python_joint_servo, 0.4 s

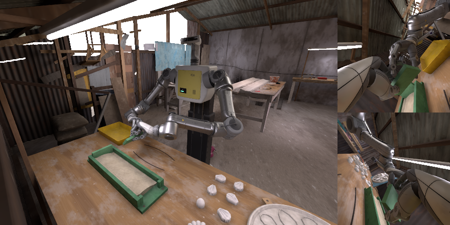R joints 25 31 -33 109 77 -24 -55, 647 -3 959, 56 59 -58, 3 68 73, 47, tips 11 7 134, 16 93 135, 7 47 77, -11 43 69. L joints 37 37 -39 101 92 -26 -59, 692 15 969, 49 -57 -66, -2 75 -67, 1, tips 16 -38 134, 17 -61 135, 7 -48 68, -11 -47 60. Torso joints 760. Base. Camera 1134 666 1382, -71 -62 -33, -65 76 0
right.servo_j([0.443, 0.538, -0.584, 1.909, 1.352, -0.420, -0.953])
right.gripper.move(0.047)
right.move_thumb(0.011, 0.007, 0.134)
right.move_index(0.016, 0.093, 0.135)
right.move_middle(0.007, 0.047, 0.077)
right.move_ring(-0.011, 0.043, 0.069)
left.servo_j([0.651, 0.641, -0.673, 1.759, 1.605, -0.457, -1.026])
left.gripper.move(0.001)
left.move_thumb(0.016, -0.038, 0.134)
left.move_index(0.017, -0.061, 0.135)
left.move_middle(0.007, -0.048, 0.068)
left.move_ring(-0.011, -0.047, 0.060)
torso.move(0.760)
base.move(0.000, 0.000, 0.000)

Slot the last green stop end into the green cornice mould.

right.servo_j([0.406, 0.566, -0.550, 2.001, 1.242, -0.468, -0.813])
right.gripper.move(0.046)
right.move_middle(0.006, 0.047, 0.080)
right.move_ring(-0.011, 0.043, 0.070)
left.servo_j([0.678, 0.633, -0.640, 1.679, 1.683, -0.517, -1.122])
left.gripper.move(0.000)
left.move_thumb(0.020, -0.068, 0.121)
left.move_index(0.023, -0.031, 0.120)
